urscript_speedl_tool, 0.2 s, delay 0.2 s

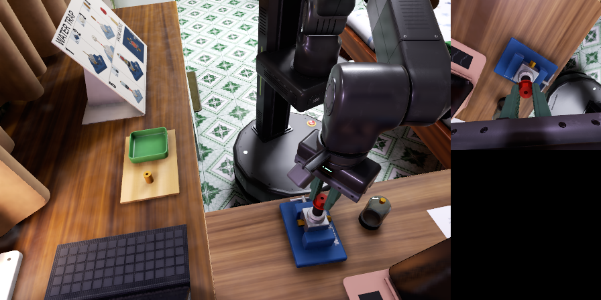R 144 448 273, 0 100 0, -69 -1 72, 18. Camera 1335, -5 75 66, 100 6 0

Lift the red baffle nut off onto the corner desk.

speedl(in_tool([0.009, 0.007, -0.076, 0.00, -0.01, 0.33]), a=5)
rq_move(255)
